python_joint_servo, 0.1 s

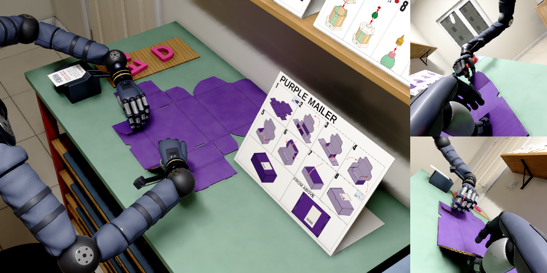R joints 22 44 -28 92 114 -57 -73, 507 -152 48, 15 55 -82, 21 79 57, 14, tips 15 26 125, 15 66 125, 6 44 75, -10 40 66, -22 39 59. L joints 54 43 -76 88 136 -47 -87, 483 51 33, -2 -52 -86, 4 86 -52, 22, tips 15 -29 124, 21 -66 126, 4 -66 126, -12 -67 122, -28 -69 109. Torso joints 682. Base. Camera 96 -1261 1182, 33 67 -67, 90 -44 -1
right.servo_j([0.385, 0.761, -0.487, 1.613, 1.983, -0.996, -1.277])
right.gripper.move(0.014)
right.move_thumb(0.015, 0.026, 0.125)
right.move_index(0.015, 0.066, 0.125)
right.move_middle(0.006, 0.044, 0.075)
right.move_ring(-0.010, 0.040, 0.066)
right.move_little(-0.022, 0.039, 0.059)
left.servo_j([0.949, 0.757, -1.332, 1.535, 2.377, -0.823, -1.511])
left.gripper.move(0.022)
left.move_thumb(0.015, -0.029, 0.124)
left.move_index(0.021, -0.066, 0.126)
left.move_middle(0.004, -0.066, 0.126)
left.move_ring(-0.012, -0.067, 0.122)
left.move_little(-0.028, -0.069, 0.109)
torso.move(0.682)
base.move(0.000, 0.000, 0.000)

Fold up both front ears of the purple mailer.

right.servo_j([0.427, 0.768, -0.527, 1.675, 1.954, -0.952, -1.189])
right.gripper.move(0.013)
right.move_thumb(0.015, 0.027, 0.124)
right.move_index(0.014, 0.066, 0.126)
right.move_middle(0.006, 0.043, 0.075)
right.move_ring(-0.010, 0.040, 0.067)
right.move_little(-0.021, 0.039, 0.059)
left.servo_j([0.939, 0.753, -1.332, 1.519, 2.378, -0.829, -1.526])
left.gripper.move(0.046)
left.move_thumb(0.013, -0.005, 0.126)
torso.move(0.681)
